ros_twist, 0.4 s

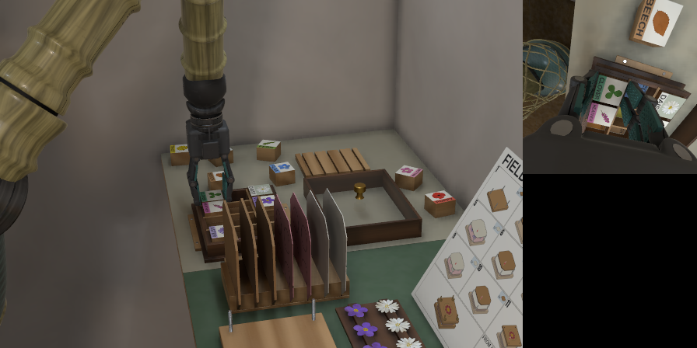R 643 -77 51, 0 0 -100, 81 -59 0, 51. Base. Camera -394 -1237 832, 64 63 -43, 69 -73 -4

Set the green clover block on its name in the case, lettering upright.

twist: {linear: {x: 0.021, y: 0.020, z: 0.042}, angular: {x: 0.00, y: 0.00, z: 0.02}}
gripper: {position: 0.051}
cmd_vel: {linear: {x: 0.000, y: 0.000}, angular: {z: 0.000}}
